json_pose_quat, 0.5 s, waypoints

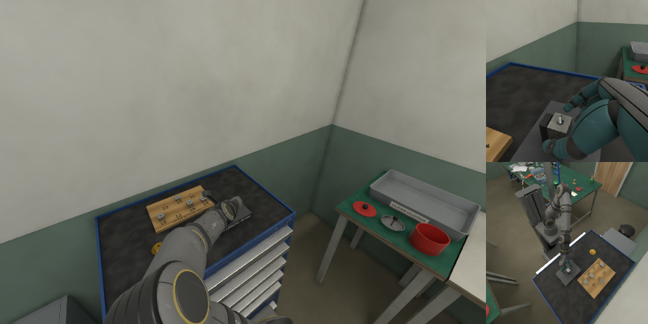R 486 -157 76, 70 0 -71, -1 -100 0, 29, tips 13 10 104, 13 68 105, 6 36 61. Base. Camera 12 107 606, 69 -49 -53, -58 -82 0
{"arm": {"position": [0.486, -0.157, 0.076], "rotation": [0.001, -0.926, 0.004, -0.378], "gripper": 0.029, "thumb": [0.013, 0.010, 0.104], "index": [0.013, 0.068, 0.105], "middle": [0.006, 0.036, 0.061]}, "base": [0.000, 0.000, 0.000]}

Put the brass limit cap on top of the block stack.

{"arm": {"position": [0.472, -0.134, 0.106], "rotation": [0.002, -0.934, -0.062, -0.353], "gripper": 0.030, "middle": [0.006, 0.036, 0.062]}}
